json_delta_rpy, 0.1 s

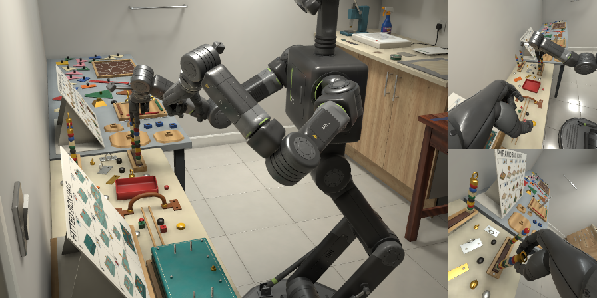R 590 -257 185, 0 0 -100, 17 -99 0, 14, tips 15 32 124, 23 61 125, 6 60 125, -10 42 56, -22 42 51. L 431 203 375, -27 -28 -92, -76 65 2, 29, tips 15 -16 124, 15 -78 125, 6 -44 74, -10 -41 66, -22 -39 59. Base. Camera 525 1438 826, -14 -90 -41, -99 15 1

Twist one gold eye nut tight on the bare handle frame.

{"right": {"rotation": {"roll": -0.1, "pitch": 0.0, "yaw": 0.2}, "grip": 0.00, "thumb": {"thumb_x": -0.5, "thumb_y": -5.0, "thumb_z": 1.0}, "index": {"index_x": 0.1, "index_y": 2.6, "index_z": 0.5}, "middle": {"middle_x": 0.0, "middle_y": 2.6, "middle_z": 0.6}}, "left": {"grip": 0.31}}
